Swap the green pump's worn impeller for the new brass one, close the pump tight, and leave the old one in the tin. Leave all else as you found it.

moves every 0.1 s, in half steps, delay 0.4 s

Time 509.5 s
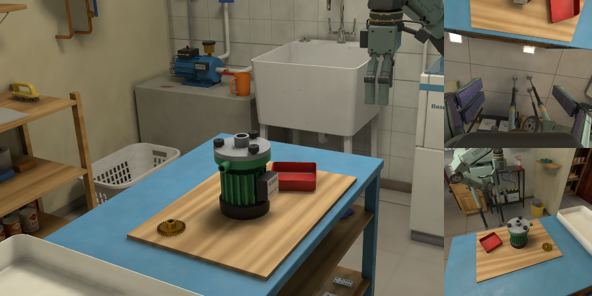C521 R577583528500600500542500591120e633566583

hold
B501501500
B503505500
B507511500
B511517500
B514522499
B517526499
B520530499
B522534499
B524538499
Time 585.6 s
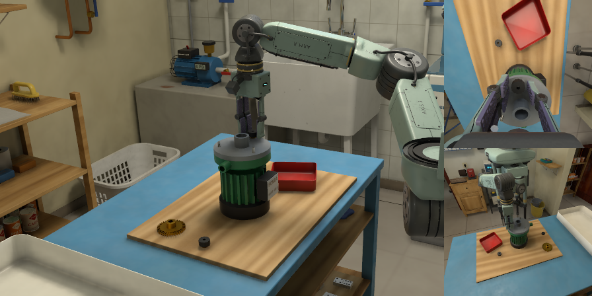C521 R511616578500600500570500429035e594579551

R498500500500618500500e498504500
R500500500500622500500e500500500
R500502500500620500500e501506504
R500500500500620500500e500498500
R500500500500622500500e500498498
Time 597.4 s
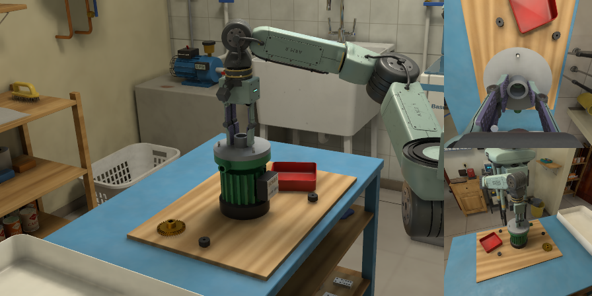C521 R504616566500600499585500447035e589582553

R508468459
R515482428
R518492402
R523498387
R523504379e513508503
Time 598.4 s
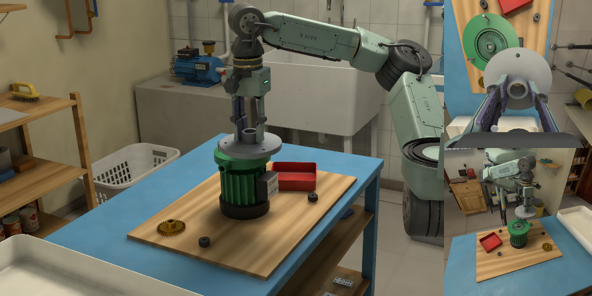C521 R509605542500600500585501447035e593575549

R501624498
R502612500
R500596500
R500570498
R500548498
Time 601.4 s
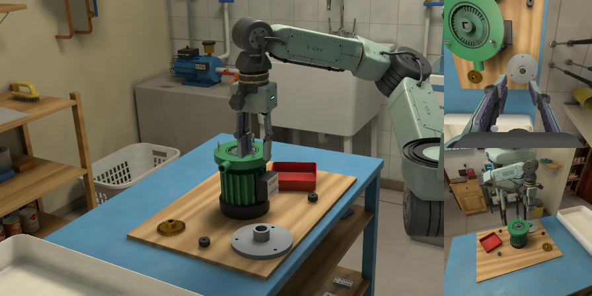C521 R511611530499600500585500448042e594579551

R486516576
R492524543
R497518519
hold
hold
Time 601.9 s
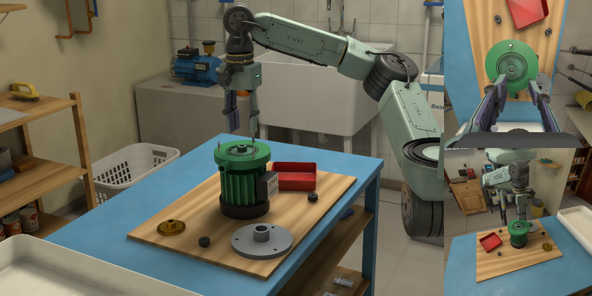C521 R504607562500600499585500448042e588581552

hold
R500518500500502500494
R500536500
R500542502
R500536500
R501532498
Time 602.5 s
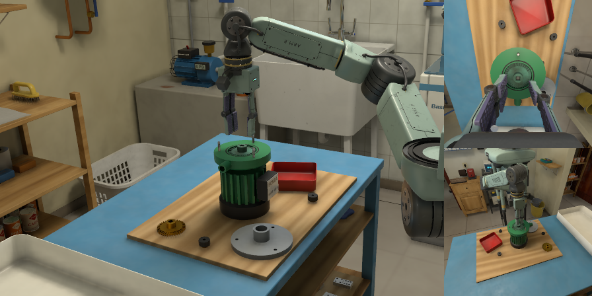C521 R504610566500600500585500448042e587583553

R502528500
R500516500
hold
R500502500500500500490
R500502500500500500490
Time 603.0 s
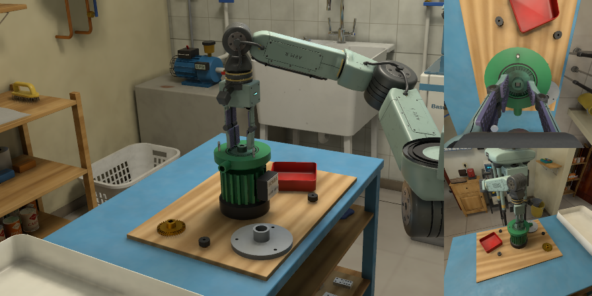C521 R504619566500600500585500447036e589587555

R498502500500500500490
R498502500500500500469
hold
hold
hold
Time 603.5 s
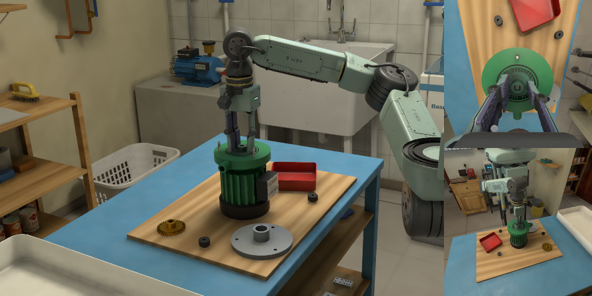C521 R504621566500600500585500447031e589588555

hold
hold
hold
R500496500
R500490500
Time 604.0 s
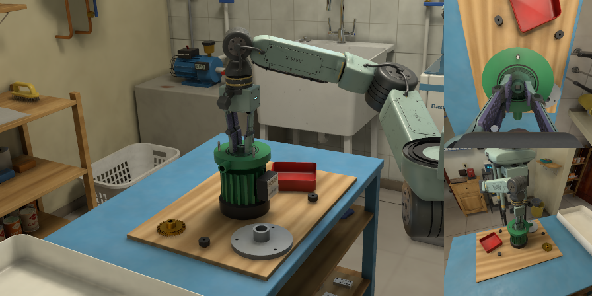C521 R504621566500600500585500447023e589588555

R500480500
R500472500
R500466500
R502466500
R502450500
R502446500
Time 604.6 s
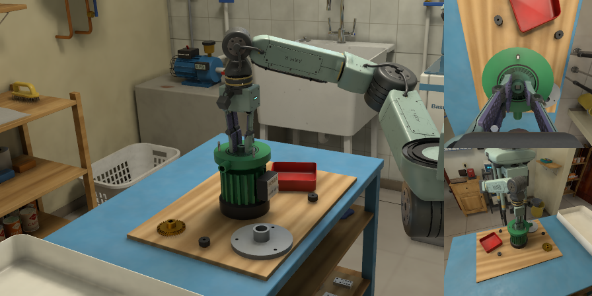C521 R504621566500600500585500447022e589588555

R508462508
R522476523
R545486546500502500500
R566494564
R582500578500502500500
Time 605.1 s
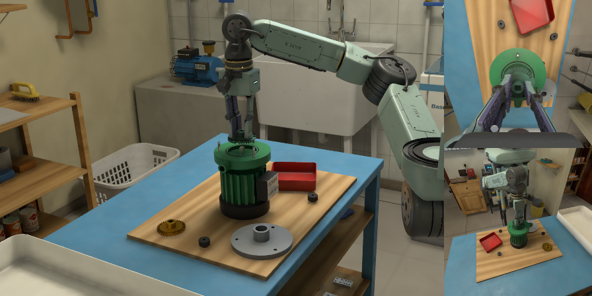C521 R504610566499600500585500447022e587583553

R587500583
R585502584500502498500e550490487
R585512584501504498500e546486486
R575540574502504500500e543512497
R560572559e545538505
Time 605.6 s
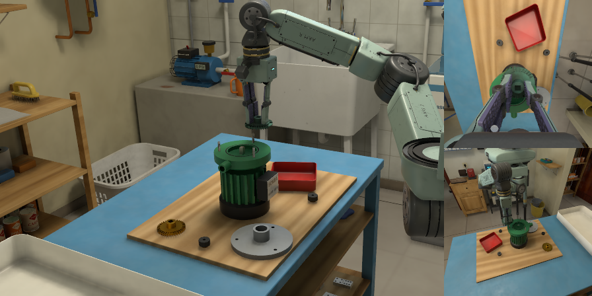C521 R517607579500600500584500446022e596583553

R536600534500502500500e543550508
R516614514
R503604503502502500500
R500590500500502500500
R500568498500502500500
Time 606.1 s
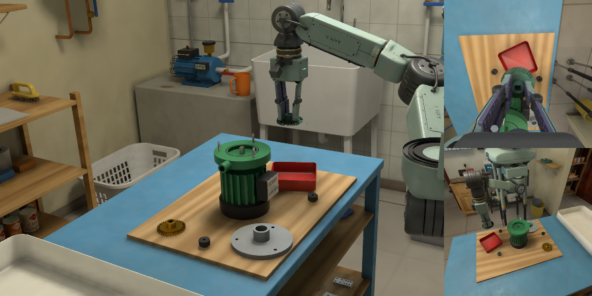C521 R538615600500600500583500444022e608586552

R500542500
R500520500
hold
hold
hold
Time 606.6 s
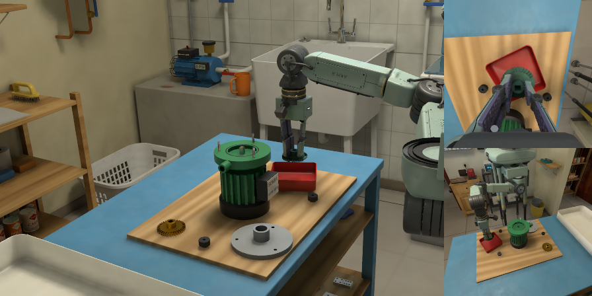C521 R540642602500600500582500443022e614599554

R498512499
R495528497
R496542499
R498544500
R500538500
R500528498
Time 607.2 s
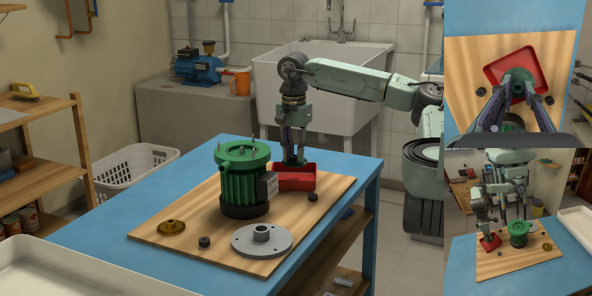C521 R540645601500600500582500443022e615600554

R500520500
R500514500
R500508500
hold
hold
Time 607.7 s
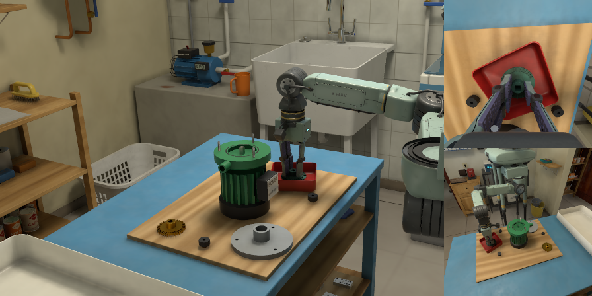C521 R539655601500600500582500443022e616605555

R500504500500500500513
hold
hold
hold
R500504500
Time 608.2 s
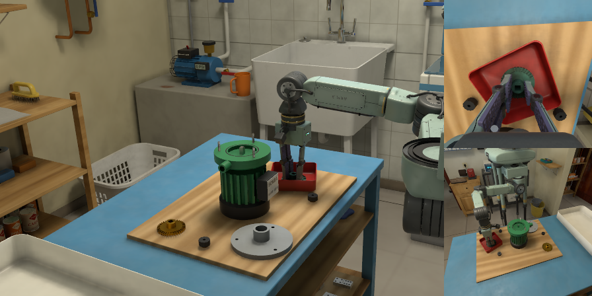C521 R539658601500600500582500443022e616606555

hold
R500492500
R500470500
R500434500500500500510
R500404500
R500386500
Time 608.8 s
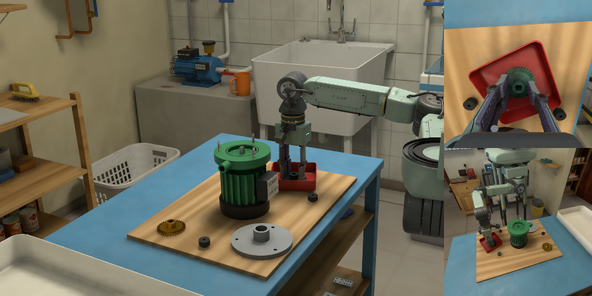C521 R539658601500600500582500443036e616606555

R500374500
R493370496
R480374487
R457392470
R427426447500498500500
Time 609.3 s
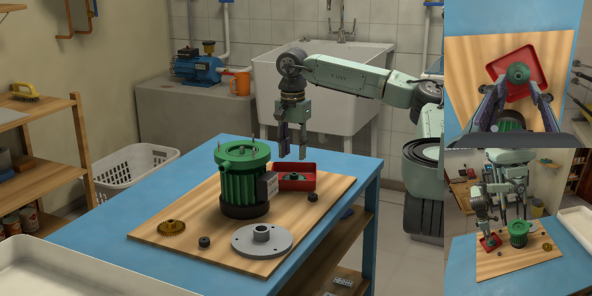C521 R539642601500600500582500443043e613597554

R404462432
R392486424
R391498422
R391500420
R394500424
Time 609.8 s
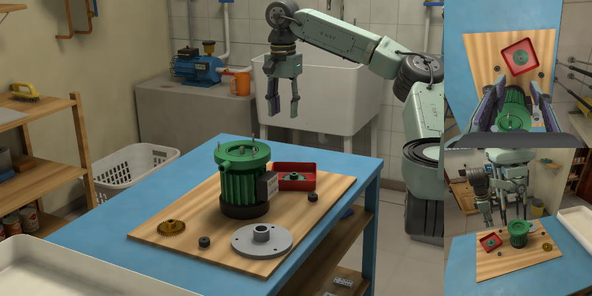C521 R530609595500600500582500443046e602582552

R391500422
R391502420500498500500
R393502422
R391502422
R394508424
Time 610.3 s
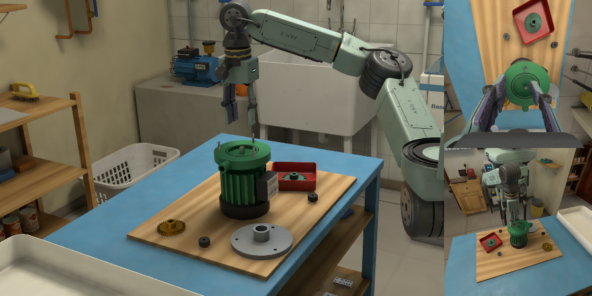C521 R501607574500600500582500443046e582578551

R399530429
R420566444
R445600462499498502500
R473624482
R493626496
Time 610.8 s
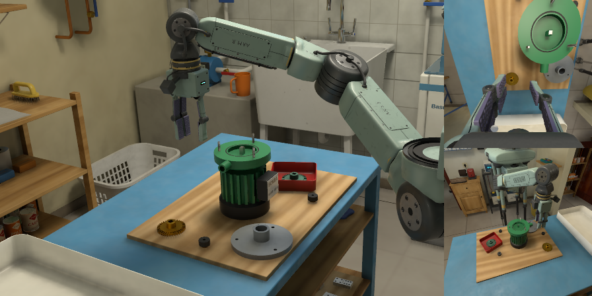C521 R475607555501600500583499444046e556577544

R502618500
R502594501
R500566502
R500538500
R502516500
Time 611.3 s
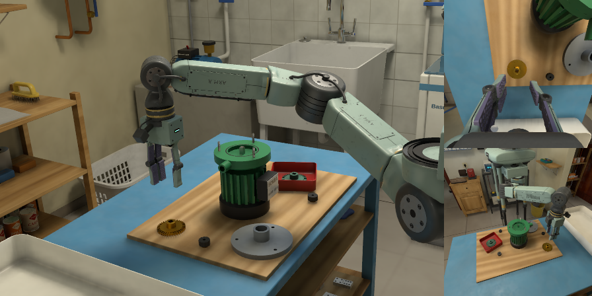C521 R460634543500600500583499445046e548589546

hold
hold
hold
R496512501502500500490
R494526501
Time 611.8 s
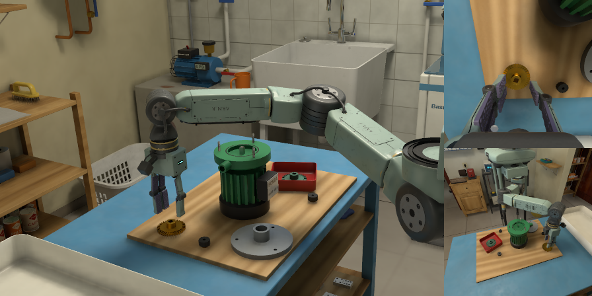C521 R460649543500600499583500445046e550597549

R494532501
R496528501
R498526500
R500524500
hold
hold
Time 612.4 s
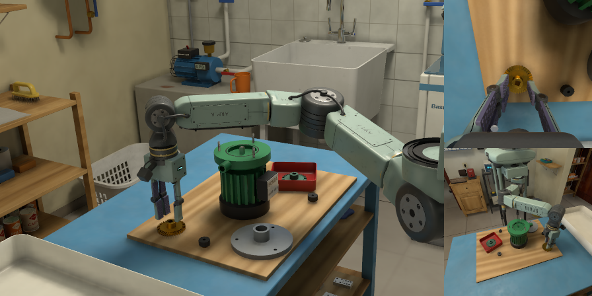C521 R459654544500600500583500445036e549599549

R500500500
R500500500500498500464
hold
hold
hold
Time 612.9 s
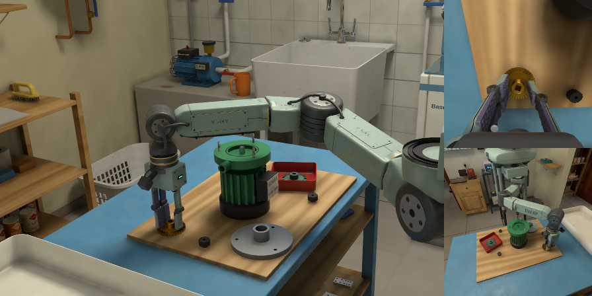C521 R459658544500600500583500445036e549601549

hold
hold
hold
hold
hold
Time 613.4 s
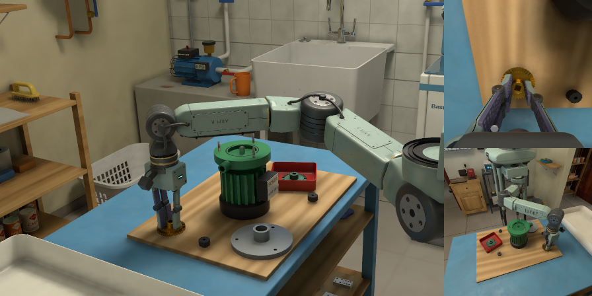C521 R459658544500600500584500446023e549601549

hold
R500478500
R500454500
R500424500500498500500
R500400500500494500500
R500382500500490500500
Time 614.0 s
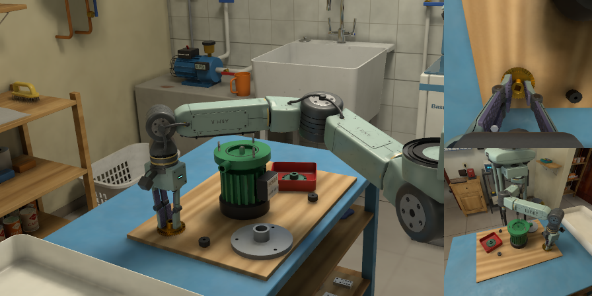C521 R459658544500600500584500446022e549601549

R500374500500488500500
R507374502500486500500
R519382510500486500500
R550400525500484500500
R578426538500484500500
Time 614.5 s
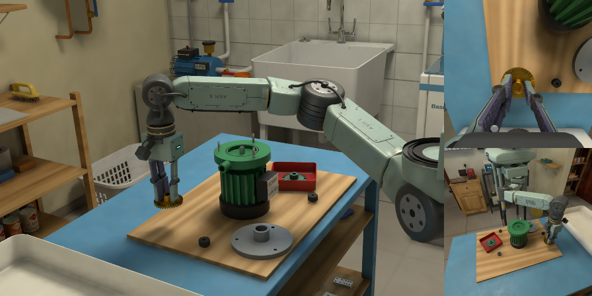C521 R459637544500600500586500449022e548591546

R600458551500484500500
R613484556500486498500
R616500557500488498500
R613504556500488498500
R601512549500488498500
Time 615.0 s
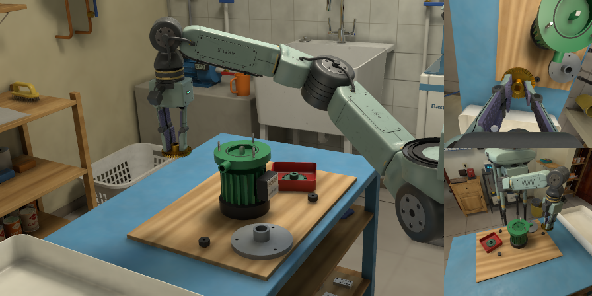C521 R468609548499600500592501461022e553579543

R583520541500490498500
R550532525
R519536510
R502524501
hold
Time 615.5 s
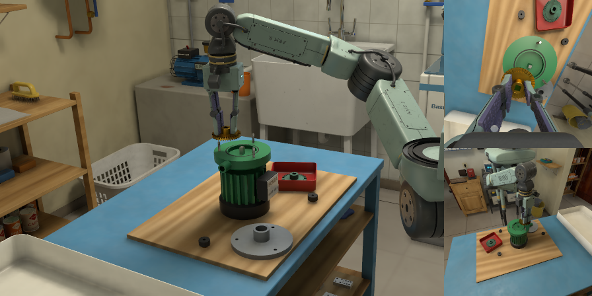C521 R497607563499600501596501473022e581580551

hold
hold
R500502500500498500500
R500504500
R502508500
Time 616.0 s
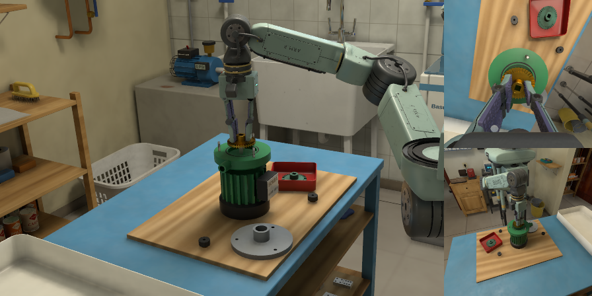C521 R504614566500600500597500475022e587583553

R501510498
R500510498
R500510500
R500510500
R500510500498500500500
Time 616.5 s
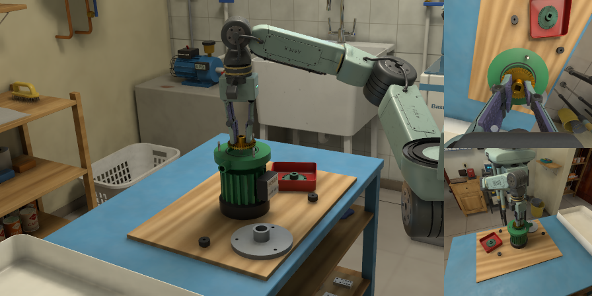C521 R504615566500600500597500476022e588584554

R500510500
R500514500
R500516500
R500518500
R500520500
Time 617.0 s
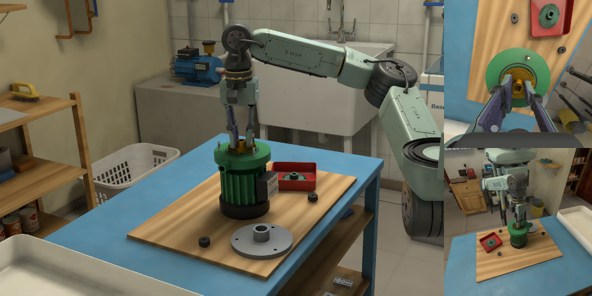C521 R504617566500600500597500476022e588585554

R500522500
R498522500
R498522500
R500522500
R500524500
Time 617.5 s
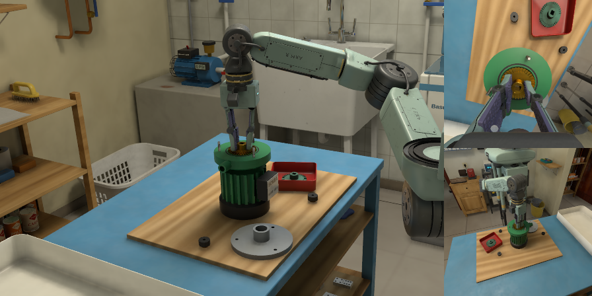C521 R504619566500600500597500476022e589586555

R500526500
hold
hold
R500516500
R500510500
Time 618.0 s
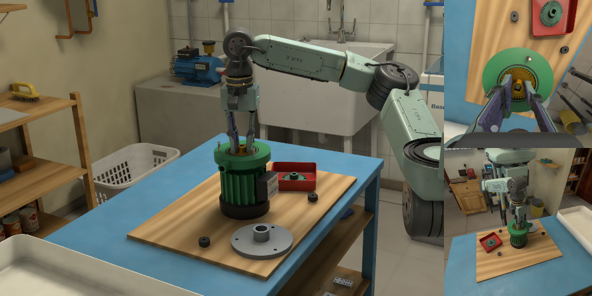C521 R504621566499600500597501476023e589587555

R500502500
R500498500
R500496500
hold
hold
R500496500500500500510
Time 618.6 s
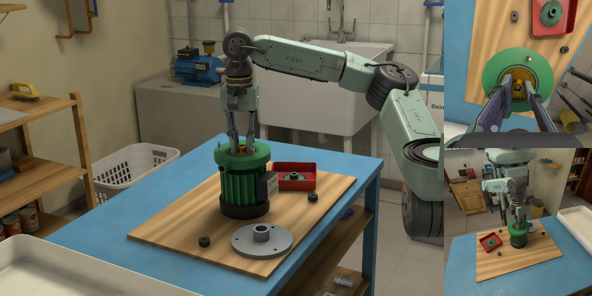C521 R504621566500600500597500476022e589587555

hold
hold
hold
R500492500
R500472500
R500452498
